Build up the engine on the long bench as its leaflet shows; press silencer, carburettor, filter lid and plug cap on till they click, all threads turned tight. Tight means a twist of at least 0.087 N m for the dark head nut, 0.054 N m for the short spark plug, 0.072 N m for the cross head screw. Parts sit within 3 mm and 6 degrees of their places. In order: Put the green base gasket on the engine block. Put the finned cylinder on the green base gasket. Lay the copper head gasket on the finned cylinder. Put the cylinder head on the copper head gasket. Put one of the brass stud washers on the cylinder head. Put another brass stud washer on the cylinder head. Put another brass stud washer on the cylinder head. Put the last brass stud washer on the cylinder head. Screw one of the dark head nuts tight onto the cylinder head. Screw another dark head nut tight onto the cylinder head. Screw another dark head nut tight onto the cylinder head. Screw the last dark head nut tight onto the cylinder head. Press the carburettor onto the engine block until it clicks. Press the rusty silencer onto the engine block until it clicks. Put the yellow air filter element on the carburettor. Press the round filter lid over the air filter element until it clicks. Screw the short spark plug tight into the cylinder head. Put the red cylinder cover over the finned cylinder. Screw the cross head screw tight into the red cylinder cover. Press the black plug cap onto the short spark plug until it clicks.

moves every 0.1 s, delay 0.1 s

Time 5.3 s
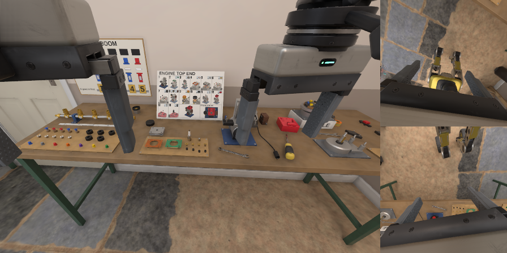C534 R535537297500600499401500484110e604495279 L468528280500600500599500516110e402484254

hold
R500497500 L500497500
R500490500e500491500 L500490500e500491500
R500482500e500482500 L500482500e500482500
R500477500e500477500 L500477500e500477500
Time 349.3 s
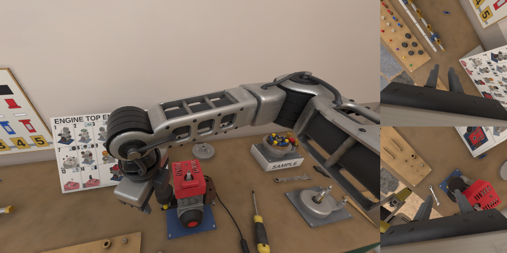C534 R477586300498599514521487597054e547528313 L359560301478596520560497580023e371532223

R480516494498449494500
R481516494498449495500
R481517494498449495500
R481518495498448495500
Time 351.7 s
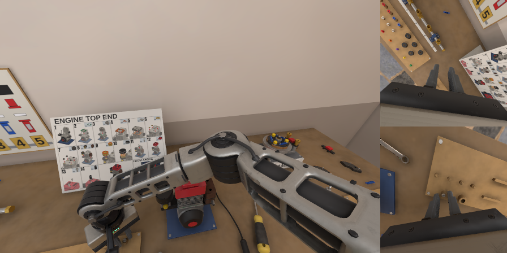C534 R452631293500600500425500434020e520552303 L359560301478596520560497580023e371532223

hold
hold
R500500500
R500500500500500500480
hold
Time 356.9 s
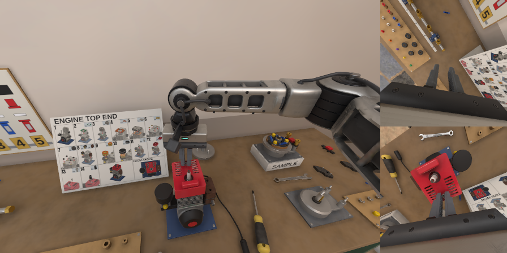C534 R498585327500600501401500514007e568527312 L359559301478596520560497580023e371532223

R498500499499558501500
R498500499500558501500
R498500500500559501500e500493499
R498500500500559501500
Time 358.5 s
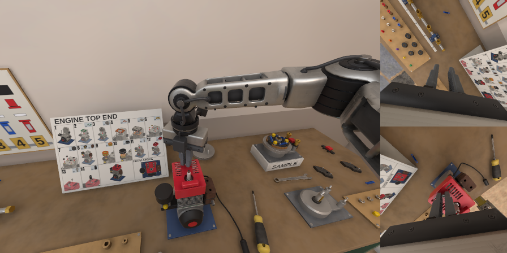C534 R498585326500600500589500455007e567520311 L359560301478596520560497580023e371532223

R499500500500558500500
R499500500500554500500e498490498
R499500500500534500500
R499500500500513500500
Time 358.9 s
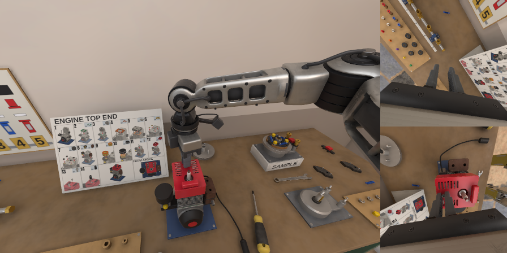C534 R498585327500600500525500403007e567518311 L359560301478596520560497580023e371532223

hold
hold
R500500500500476500510
R499500500500454500508
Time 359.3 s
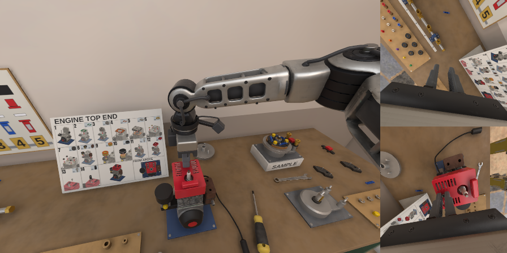C534 R498585327500600500513500401007e567517311 L359560301478596520560497580023e371532223

R500501500500446500500
R501501500500445500500
R501500500500445500500
R500500500500445500500
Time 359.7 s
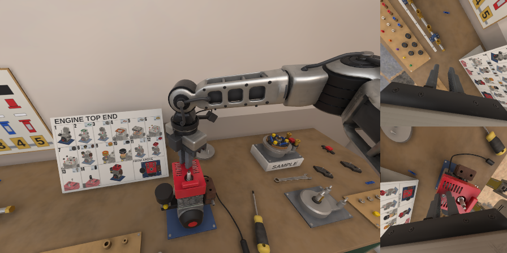C534 R497586326500600500577500436015e567520311 L359560301478596520560497580023e371532223

R500500500500445500500
R500500501500446500500
R500500501500446500500
R500500500500445500500
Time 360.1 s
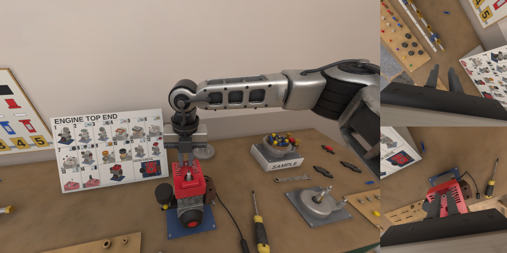C534 R498586327500600500599500513015e568523312 L359560301478596520560497580023e371532223

R500500500501445500500e500500500
R500500500501445500500
R499500500500446500500
R500500500500446499500
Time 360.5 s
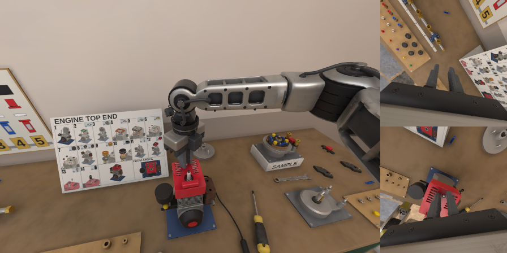C534 R497586327500600500558500581015e568524312 L359560301478596520560497580023e371532223

R500500500500445499500
R500500499500445500500
R500500500500445500500
R500500500500445500500
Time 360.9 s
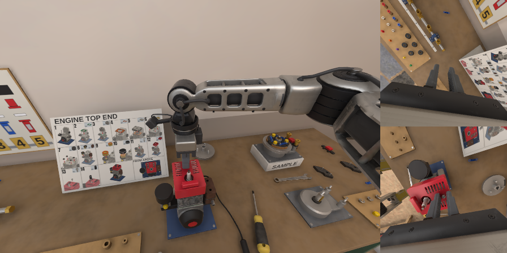C534 R497585326500600500481500598015e568526312 L359560301478596520560497580023e371532223

R500500500500446500500
R500500500500446500500e500500500
R500500500500445500500
R500500500500445500500
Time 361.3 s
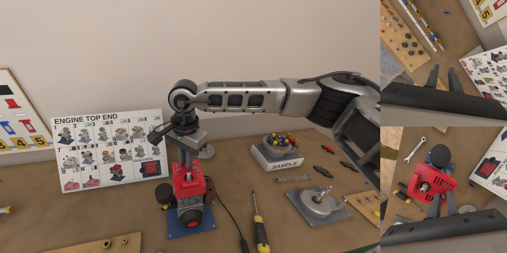C534 R497586326500600500415500553015e568527312 L359560301478596520560497580023e371532223

R500500500500446499500
R500500500500446499500
R500500500500445500500
R500500500500445500500
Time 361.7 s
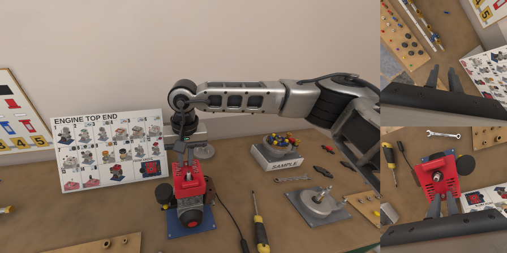C534 R497585326500600500403500474015e568528312 L359560301478596520560497580023e371532223

R500500500500445500500
R500500500500449500500e500500500
R500500500500468500500
R500500500500492500485
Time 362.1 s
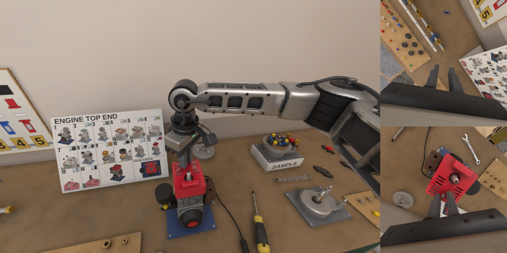C534 R497585326500600500451500413015e568529312 L359560301478596520560497580023e371532223

R500500500500521500500
R500500499500544500500
R500500499500553500500
R499500499500555500500
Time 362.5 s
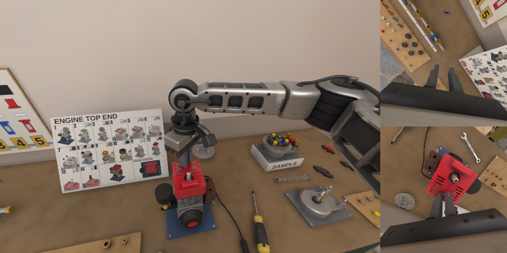C534 R498585327500600500433500426008e568529312 L359560301478596520560497580023e371532223

R499500499500555500500e498496500
R499500499500555501500
R499500499500555501500
R499500499500555501500
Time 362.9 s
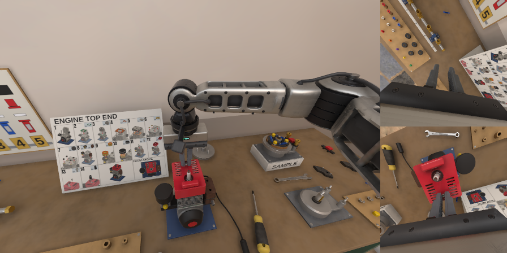C534 R498585327500600501400500499007e568528312 L359560301478596520560497580023e371532223

R498500499499555501500e498496500
R498500499499555501500
R498500499500555501500
R498500499500555501500
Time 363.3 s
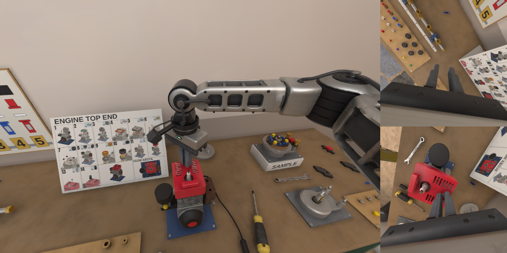C534 R498586327501600500431500573007e568527312 L359560301478596520560497580023e371532223

R498500499500555501500
R498500500500555501500e500493499
R498500500500555501500
R498500500500555501500
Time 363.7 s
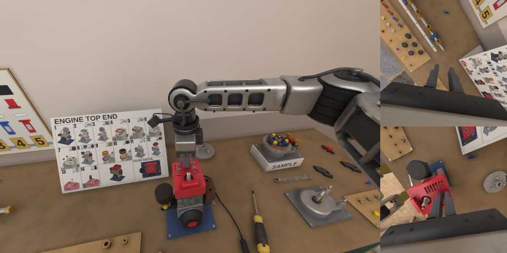C534 R498586327501600500507500600007e568525312 L359560301478596520560497580023e371532223

R498500500500555501500
R498500501500555501500
R498500501500555500500
R498500501501555500500
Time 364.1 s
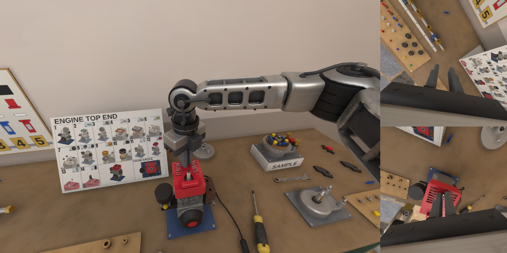C534 R498585326500600499578500563007e568523312 L359560301478596520560497580023e371532223

R498500501501555501500
R499500501501555501500
R499500501500555501500e499493499
R499500501500555500500
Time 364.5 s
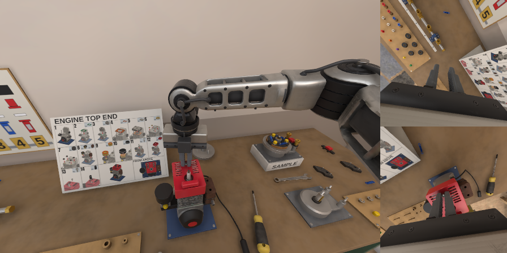C534 R498585326500600500599500486007e568522312 L359560301478596520560497580023e371532223

R499500501500555500500
R499500500500555500500
R500500500500555501500
R500500500500551501500
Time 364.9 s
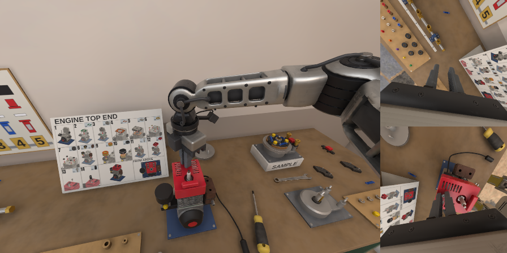C534 R497586326500600500557500418007e567519311 L359560301478596520560497580023e371532223

R500500500500532500500
hold
R500500500500502500500
hold
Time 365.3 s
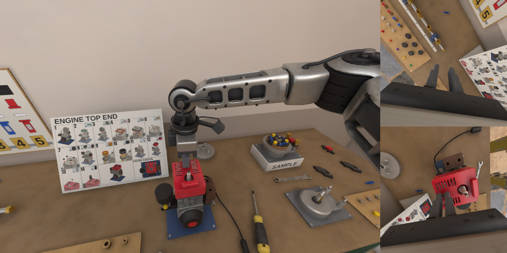C534 R497586327500600500512500401007e567518311 L359560301478596520560497580023e371532223

hold
R500500500500477500510
R500501500500454499507e500501500
R500501500500446500500
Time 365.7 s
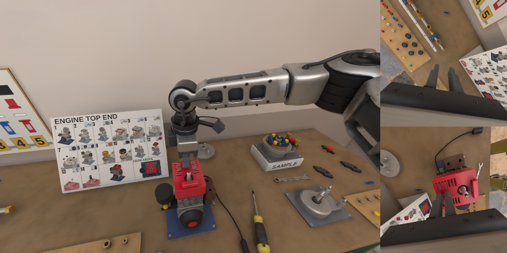C534 R498586327500600500524500403007e567519311 L359560301478596520560497580023e371532223

R499500500500445500500
R500500500500445500500
R500500500500445500500
R500500500500445500500
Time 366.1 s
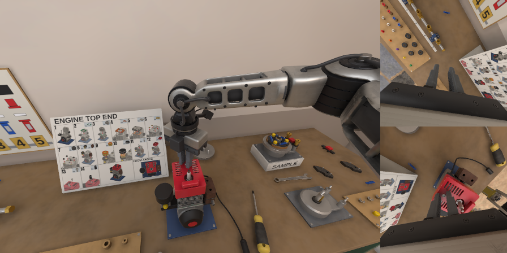C534 R497586326500600500587500451014e567521311 L359559301478596520560497580023e371532223

R500499501501445500500
R500500501501445500500
R500500500500445500500
R500500500500445500500
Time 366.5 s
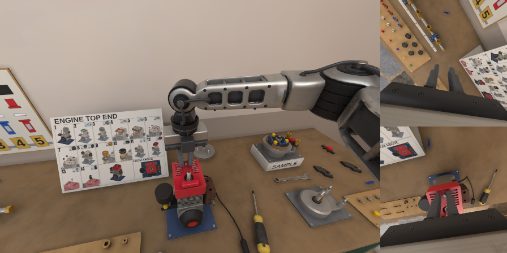C534 R497586327500600500595500531014e568523312 L359559301478596520560497580023e371532223

R500500500500445500500e501501500
R500500500500445499500
R500500500500445499500
R500500500500445500500
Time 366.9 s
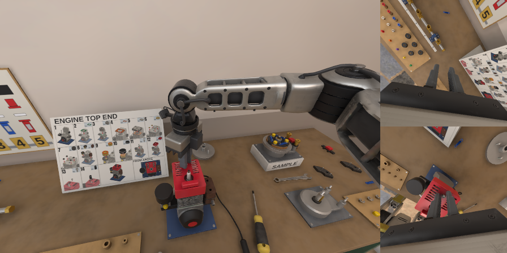C534 R497586327500600500542500591014e568524312 L359560301478596520560497580023e371532223

R500500500500446500500
R500500500500446500500
R500500499500445500500
R500500500500445500500
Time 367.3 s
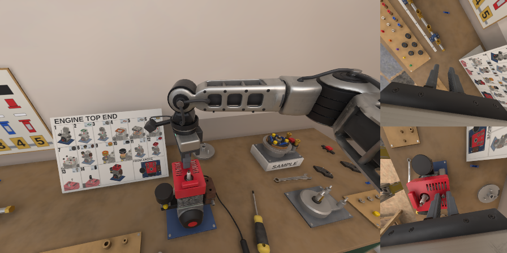C534 R497585327500600500463500593014e568526312 L359560301478596520560497580023e371532223

R500500500500445500500e500500500
R500500500500445500500
R500500500500445500500
R500500500500445499500
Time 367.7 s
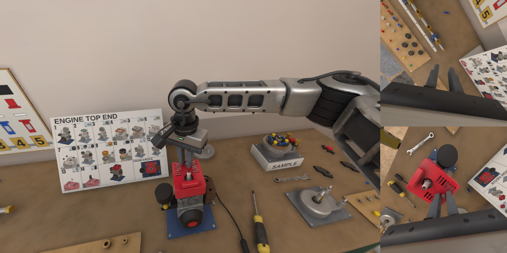C534 R497586326500600500406500535014e568527312 L359560301478596520560497580023e371532223

R500500500500445499500
R500500500500445500500
R500500500500445500500
R500500500500445500500
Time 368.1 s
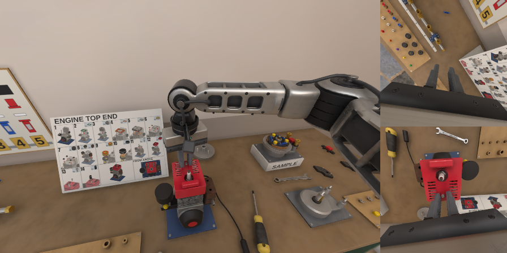C534 R497586326500600500411500455014e568529312 L359560301478596520560497580023e371532223

R500500500500449500500e500499500
R500500500500468500500
R500500500500492500485
R500501500500521500500
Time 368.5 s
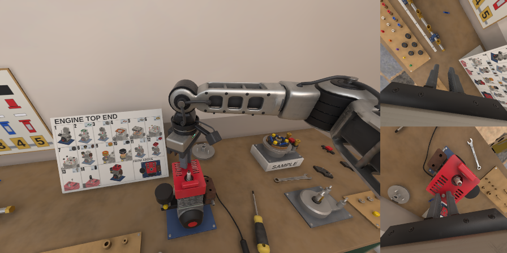C534 R497586326500600500459500409014e569529312 L359560301478596520560497580023e371532223

R500501499500544500500
R500501499500553500500
R499501499500555500500
R499501499500555500500
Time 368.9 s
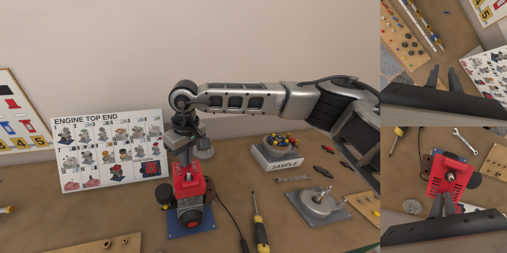C534 R498586327500600500419500441007e569529312 L359560301478596520560497580023e371532223

R499501499500555500500e498496500
R499501499500555501500
R498501499500555501500
R498501499500555501500
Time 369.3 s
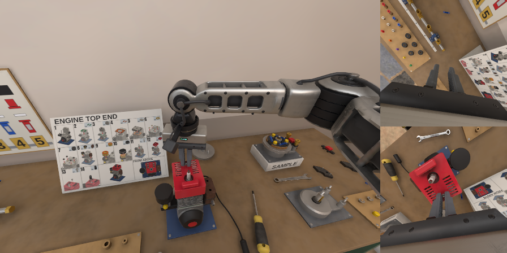C534 R498586327501600501402500520007e568528312 L359560301478596520560497580023e371532223

R498501499500555501500e498497500
R498500499500555501500
R498500499500555501500
R498500499500554502500
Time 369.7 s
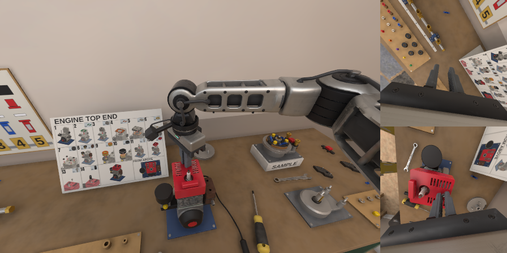C534 R498586327501600500448500585007e568526312 L359560301478596520560497580023e371532223

R497501500500555502500e501494499
R497500500500555501500
R498500500500555501500
R498500500500555501500
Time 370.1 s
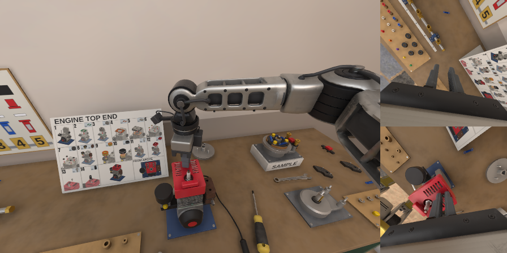C534 R498586327501600500527500596007e568524312 L359559301478596520560497580023e371532223

R498500500500555501500
R498500501500555501500
R498500501500555500500
R498500501501555500500
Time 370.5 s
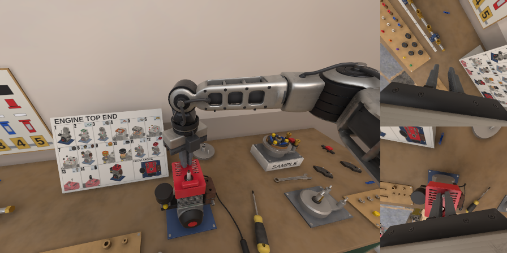C534 R498586326500600499589500546007e568523312 L359559301478596520560497580023e371532223

R499500501501555501500
R499500501501555501500e500494499
R499500501500555501500
R499500501500555500500
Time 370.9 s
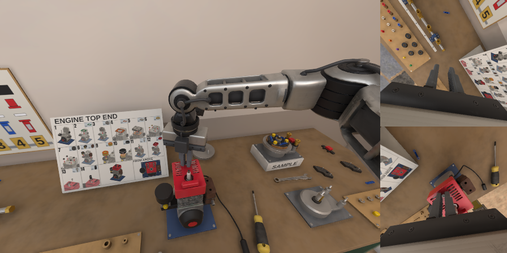C534 R498586326500600500594500466007e568522312 L359560301478596520560497580023e371532223

R499500500500555500500e497493499
R500500500500555500500
R500500500500551500500
R500500500500532500500
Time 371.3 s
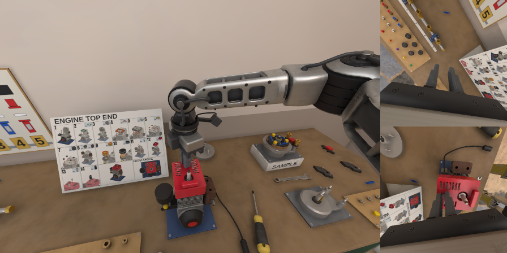C534 R498586326500600500539500408007e567519311 L359560301478596520560497580023e371532223

R500500500500512500500
hold
hold
R500501500500477500510
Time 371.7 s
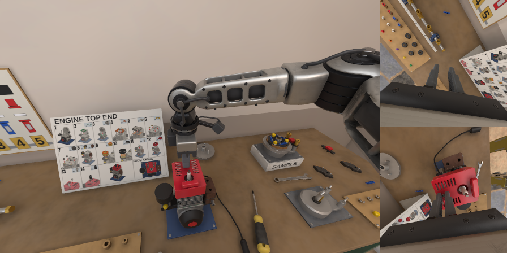C534 R497586327500600500511500401007e567518311 L359560301478596520560497580023e371532223

R500501500500454500507
R500500500500445500500
R500499500500445500500
R500500500500445500500e502502500
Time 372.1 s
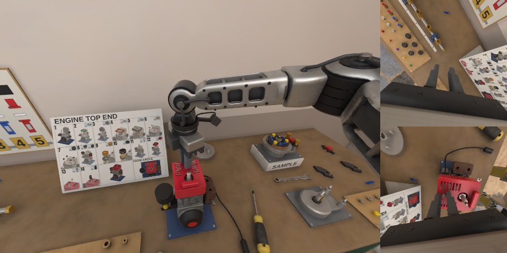C534 R497586327500600500561500420014e567520311 L359560301478596520560497580023e371532223

R500500500500445500500
R500500500500445500500
R500500500500445500500
R500500501500445500500
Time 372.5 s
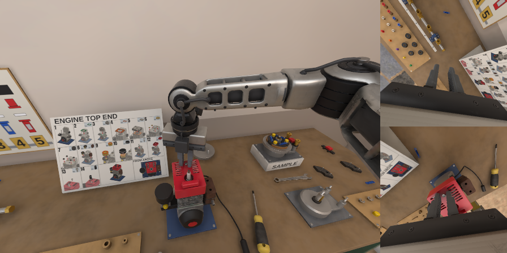C534 R497586326500600499600500490014e568522312 L359560301478596520560497580023e371532223

R500500501500446500500
R500501500501446500500
R500500500501445500500
R500500500500445500500
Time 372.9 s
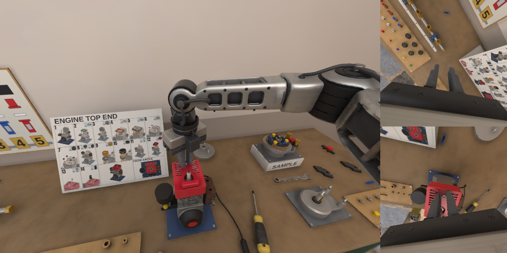C534 R497586327500600500575500566014e568524312 L359560301478596520560497580023e371532223

R500500500500445499500e500500500
R500500500500445500500
R499500500500445500500
R500500500500445500500
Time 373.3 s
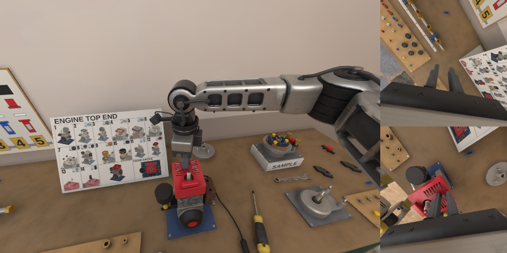C534 R497586327500600500502500600014e568525312 L359560301478596520560497580023e371532223

R500500500500445499500
R500500500500445499500
R500500499500445500500
R500500500500445500500
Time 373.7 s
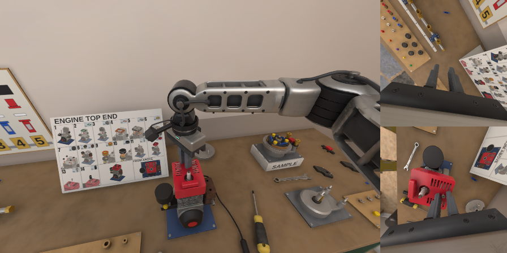C534 R497586327500600500428500570014e568527312 L359560301478596520560497580023e371532223

R500500500500445500500e500500500
R500500500500445500500
R500500500500445500500
R500500500500445499500
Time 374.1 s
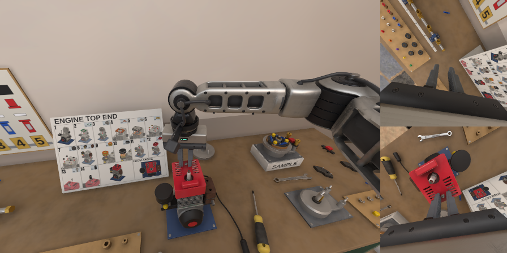C534 R497586326500600500400500495014e568528312 L359560301478596520560497580023e371532223

R500500500500445499500
R500500500500445500500
R500500500500449500500
R500500500500468500500
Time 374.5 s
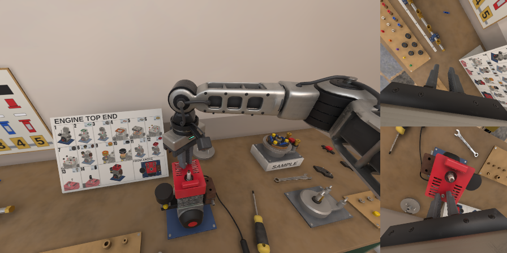C534 R497586326500600500436500423014e568530312 L359560301478596520560497580023e371532223

R500500500500492500485
R500500500500521500500e499497500
R500500500500544500500
R500500499500554500500
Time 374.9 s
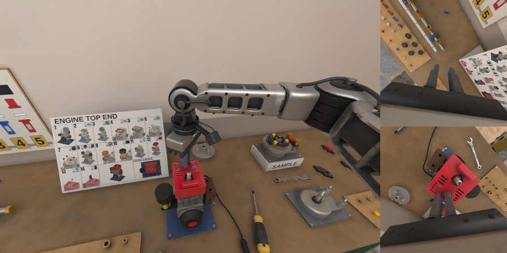C534 R497586327500600500448500414008e568530312 L359560301478596520560497580023e371532223

R500501499500555500500
R499500499500555500500e498496500
R499500498500555500500
R499500498500554501500
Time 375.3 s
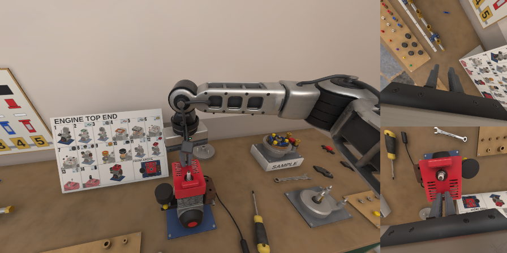C534 R498586327500600500402500479007e568528312 L359560301478596520560497580023e371532223

R498500498500554501500
R498500498500555501500
R498501499500555501500e498496500
R498501499500555501500
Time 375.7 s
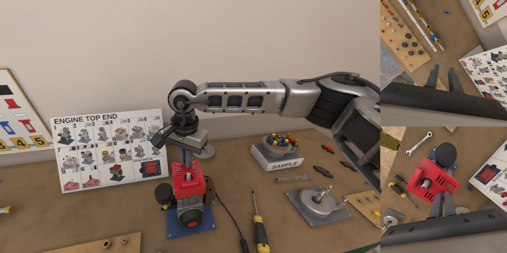C534 R498586327501600501418500557007e568528312 L359560301478596520560497580023e371532223

R498500499500555501500
R497500499500555502500
R497500499500554502500
R497500500500554501500e500494499
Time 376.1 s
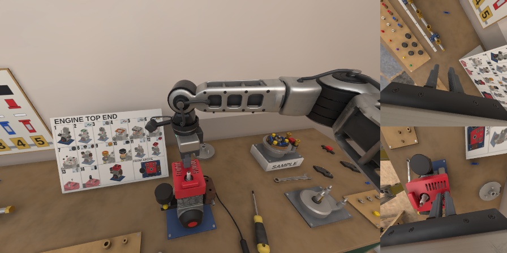C534 R498586327501600500487500599007e568526312 L359560301478596520560497580023e371532223

R497500500500555501500
R498500500500555501500
R498500501500555501500
R498500501501555501500
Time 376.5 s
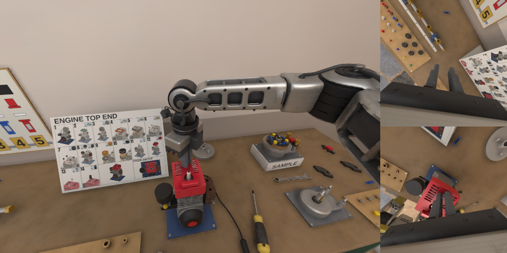C534 R498586326501600500563500578007e568524312 L359559301478596520560497580023e371532223

R498500501501555501500
R498500501500555501500
R499500501500555501500e499493499
R499500501501555500500
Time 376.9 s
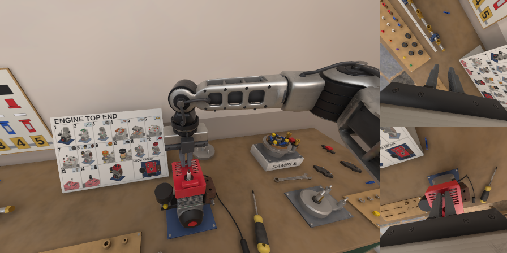C534 R498586326500600499600500507007e568523312 L359559301478596520560497580023e371532223

R499500501501555500500
R499500501500555501500
R500500501500555501500
R500500500500555500500
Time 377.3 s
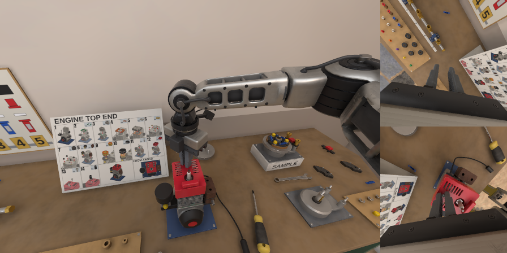C534 R498586326500600500573500431007e567520311 L359559301478596520560497580023e371532223

R500500500500551500500
R500500500500532500500
R500500500500512500500
hold
